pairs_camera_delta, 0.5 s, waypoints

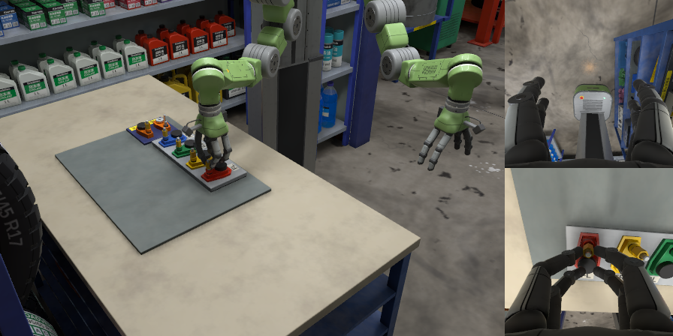R -110 -24 1385, 1 83 55, -70 -39 60, 13, tips 18 -15 147, 18 14 147, -18 14 146, -18 -13 147. L 544 -35 1390, 1 83 56, -86 30 -42, 126, tips 18 74 147, 18 -74 147, -18 -74 147, -18 74 147. Base. Camera 826, -1 -83 -55

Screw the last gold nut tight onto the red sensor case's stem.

R: position x=+4 y=+12 z=-14 rotation rx=+1.0 ry=+50.8 rz=+33.9 grip=-13 thumb thumb_x=+0 thumb_y=+14 thumb_z=-6 index index_x=+0 index_y=-19 index_z=-9 middle middle_x=+0 middle_y=-19 middle_z=-8 ring ring_x=+0 ring_y=+18 ring_z=-8 | L: position x=+0 y=+0 z=+0 rotation rx=+0.0 ry=+0.0 rz=+0.1 | base forward=+0 left=+0 turn_left=+0.0
